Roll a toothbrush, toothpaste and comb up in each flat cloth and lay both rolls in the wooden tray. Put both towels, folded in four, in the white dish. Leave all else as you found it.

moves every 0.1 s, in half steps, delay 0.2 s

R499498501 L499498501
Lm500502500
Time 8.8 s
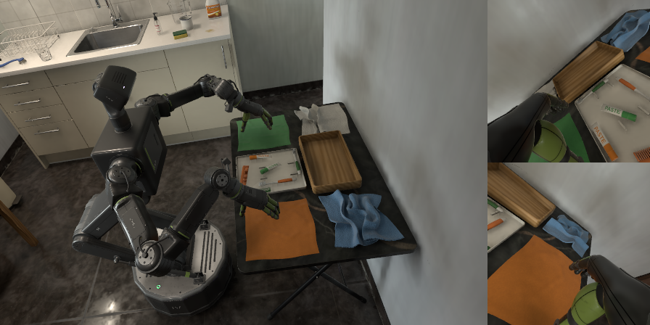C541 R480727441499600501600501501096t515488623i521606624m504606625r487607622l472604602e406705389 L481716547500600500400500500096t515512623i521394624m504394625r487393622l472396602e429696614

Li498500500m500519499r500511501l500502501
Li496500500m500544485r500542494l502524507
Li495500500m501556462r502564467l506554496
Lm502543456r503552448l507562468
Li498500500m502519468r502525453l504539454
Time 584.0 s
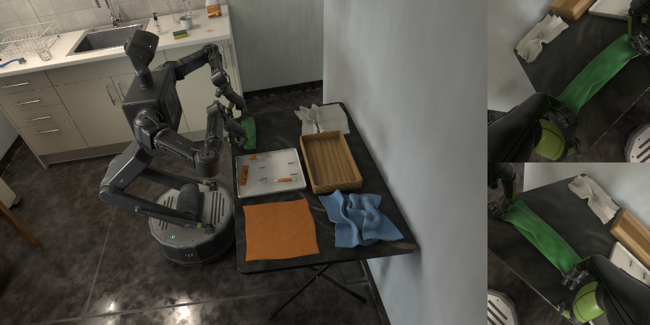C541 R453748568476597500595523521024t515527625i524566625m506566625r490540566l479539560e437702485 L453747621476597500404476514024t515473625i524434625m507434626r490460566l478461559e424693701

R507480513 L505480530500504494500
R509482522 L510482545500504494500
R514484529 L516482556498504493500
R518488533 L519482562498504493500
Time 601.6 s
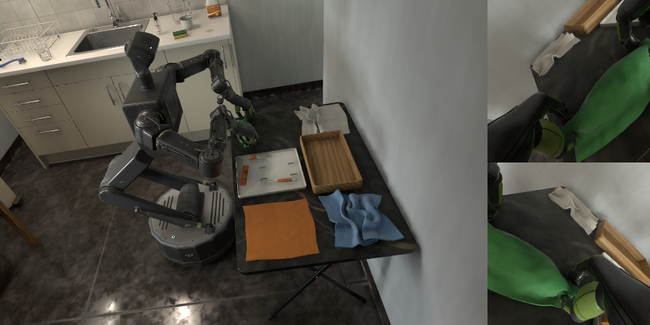C541 R468754570500600500599500513005t516540621i523560624m506561623r490542557l478541552e439708489 L464753620500600500401500514005t516460621i523441624m506440623r490458558l478459552e425702699

Rr500500499 Lr499499499
Lt501493498m499503500
Rt501507498i499495499m499496499l501501500 Li500505499
Lm500504499
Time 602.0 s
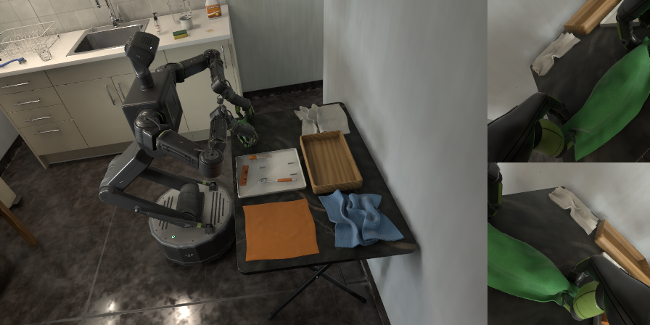C541 R468754570500600500599500513003t516540622i524559624m507559623r490543556l478541551e439708489 L464753620500600500401500514004t516460622i523441624m506441624r490457556l478458551e425702699

Rt501508498 Lt501493498i499506499
Ri499494498 Lt501492497m500504498
Rt501509497m500496499 Li499506498
Lt501491497m499505499
Rm500495498
hold
Ri499493498 Li499506498
hold
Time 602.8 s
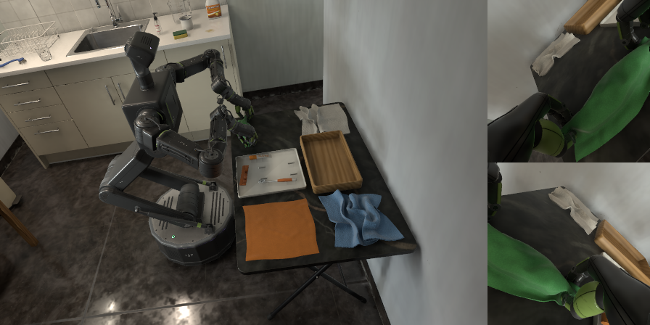C541 R468754570500600500599500513003t516540622i523558625m506558624r490543556l478542551e439708489 L464753620500600500401500514003t516460622i523442625m506442624r489457556l478458551e425702699

hold
R497494500 L500496500
R497490500t501510497 L500492500
R499488499 L500488500
R499488499 L499486499t501490497
R499486499m500495498 L500484500
R497486500 L501484499
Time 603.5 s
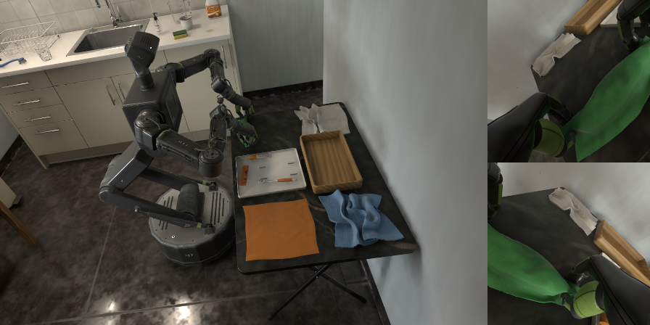C541 R468752570500600500599500513003t516541623i523558625m506558624r490543556l478542551e439707489 L465751620500600501401500514003t516460622i523442625m506443624r489457556l478458551e425701699

R500484500 L501484499i499507498m500505498
R500484500 L501484499e503486500
R500484500 L503484500
R499482499 L504482498
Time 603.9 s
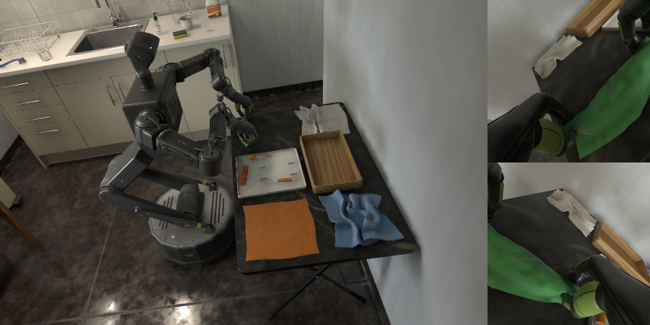C541 R468750570500600500599500513003t516541623i523558625m506558624r490543556l478542551e439705489 L465748620500600501401500514003t516460623i523442625m506442624r489457556l478458551e425699699

R499482499 L504482498t501489497i499507498
R500482500 L504482498t501489496
R500480500 L506480500m500506498
R501480499 L506480500i499508497
